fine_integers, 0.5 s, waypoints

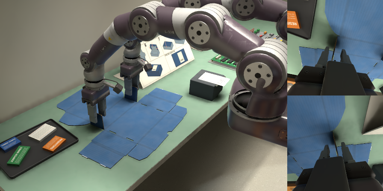R 583 -46 55, 0 1 -100, -2 -100 -1, 40. L 586 176 55, -1 1 -100, 0 -100 -1, 40. Base. Camera -30 865 701, 44 -73 -52, -85 -52 0
58346,-4585,5485,-31343,249,-59,4040,58577,17551,5486,-31315,-17,87,4008,0,0,0

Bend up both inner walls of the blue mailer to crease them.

52586,-7150,5961,-30123,253,-41,4040,52851,20127,5980,-32611,-4,31,4008,-13,-1,-1
